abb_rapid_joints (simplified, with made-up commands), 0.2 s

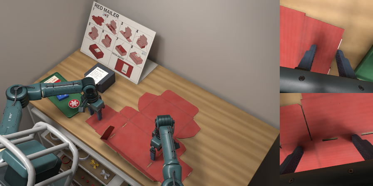R joints 82 17 -82 62 81 -91 -46, 577 -106 795, 0 0 -100, -100 0 0, 110. L joints 90 46 -97 83 95 -80 36, 532 254 795, 1 -9 -100, 1 100 -9, 45. Torso joints 262. Base. Camera -123 -514 2141, 51 39 -76, 62 -78 1
T_ROB_R: MoveAbsJ [82.2,17.1,-82.2,61.8,81.0,-91.3,-46.1], v10, fine, tool0;
T_ROB_R: g_MoveTo 109.6;
T_ROB_L: MoveAbsJ [90.1,45.5,-96.6,82.5,95.0,-80.1,35.7], v10, fine, tool0;
T_ROB_L: g_MoveTo 44.5;
Set_torso [262.0];
Set_base [0.0,0.0,0.0];

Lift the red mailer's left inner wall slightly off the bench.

T_ROB_R: MoveAbsJ [81.4,17.0,-82.5,61.6,81.0,-90.7,-46.1], v30, fine, tool0;
T_ROB_R: g_MoveTo 110.0;
T_ROB_L: MoveAbsJ [89.8,44.9,-96.5,82.6,95.2,-79.8,36.2], v40, fine, tool0;
T_ROB_L: g_MoveTo 43.7;
Set_torso [261.2];
Set_base [0.0,-0.1,0.0];
